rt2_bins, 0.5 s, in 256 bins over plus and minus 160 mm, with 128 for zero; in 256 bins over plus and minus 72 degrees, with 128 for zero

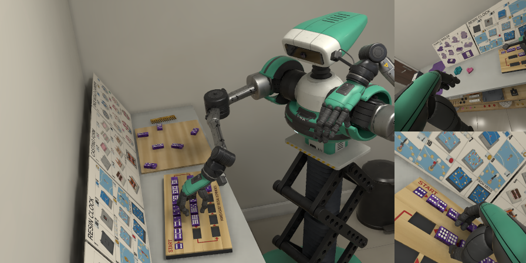R 602 -8 63, 2 -1 -100, 88 -47 3, 37, tips 15 20 124, 24 72 125, 6 72 125, -10 41 63, -21 40 57. L 340 333 418, 3 -1 -100, -100 -1 -3, 96, tips 15 12 123, 21 -106 124, 4 -106 125, -13 -107 122, -28 -104 102. Base. Camera 1195 1042 992, -46 -76 -46, -84 54 -7

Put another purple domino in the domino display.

0 99 46 130 128 128 128 159 128 128 128 128 128 128 128 128 128 128 128 129 128 128 129 128 128 128 128 128 128 0 128 128 128 128 128 128 128 128 128 128 128 128 128 128 128 128 128 128
